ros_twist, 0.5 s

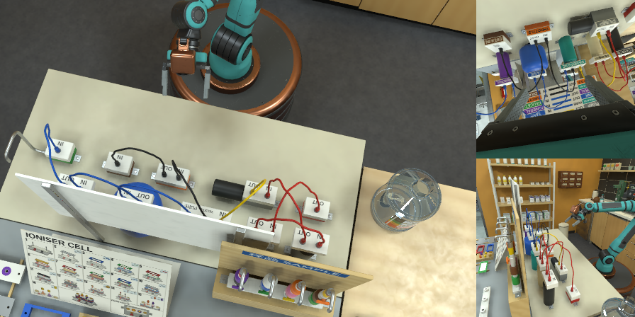R 517 47 1066, 81 33 -49, -35 94 5, 110. Base. Camera 1116 418 2494, -32 -10 -94, -43 90 5

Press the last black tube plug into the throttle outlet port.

twist: {linear: {x: -0.131, y: 0.011, z: 0.147}, angular: {x: -0.03, y: -0.14, z: -0.19}}
gripper: {position: 0.110}
cmd_vel: {linear: {x: 0.000, y: 0.000}, angular: {z: 0.000}}
